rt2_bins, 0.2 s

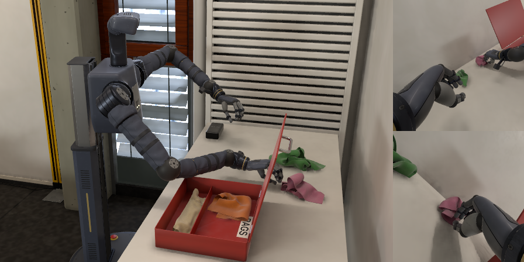R 723 -168 834, 62 -28 -73, 74 -9 66, 9, tips 16 37 122, 21 59 124, 4 63 124, -13 65 122, -28 67 109. L 548 201 967, 25 -47 -85, -78 42 -46, 20, tips 15 -29 124, 21 -64 126, 4 -64 125, -12 -65 122, -28 -67 109. Base. Camera 482 -1882 1747, -5 92 -38, 100 6 0

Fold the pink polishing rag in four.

0 130 129 124 128 128 128 203 127 117 131 128 134 130 128 130 129 128 128 128 128 128 128 128 128 128 128 128 128 202 128 128 128 128 128 128 128 128 128 128 128 128 128 128 128 128 128 128
